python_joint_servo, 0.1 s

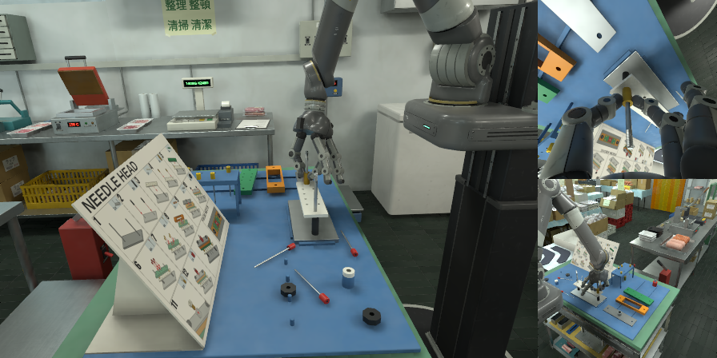R joints -30 37 -50 137 65 49 128, 439 -38 122, 14 22 -97, -72 70 6, 12, tips 0 -19 176, 30 96 176, 0 16 178, -30 95 176. Torso joints 883. Base. Camera 541 902 458, 1 -94 -35, -100 0 -3
arm.servo_j([-0.528, 0.642, -0.876, 2.399, 1.135, 0.862, 2.228])
arm.gripper.move(0.012)
arm.move_thumb(0.000, -0.019, 0.176)
arm.move_index(0.030, 0.096, 0.176)
arm.move_middle(0.000, 0.016, 0.178)
arm.move_ring(-0.030, 0.095, 0.176)
torso.move(0.883)
base.move(0.000, 0.000, 0.000)

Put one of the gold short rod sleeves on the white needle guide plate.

arm.servo_j([-0.529, 0.641, -0.876, 2.399, 1.134, 0.861, 2.229])
arm.gripper.move(0.001)
arm.move_thumb(0.000, -0.018, 0.176)
arm.move_index(0.030, 0.095, 0.176)
arm.move_middle(0.000, 0.015, 0.178)
arm.move_ring(-0.030, 0.094, 0.176)
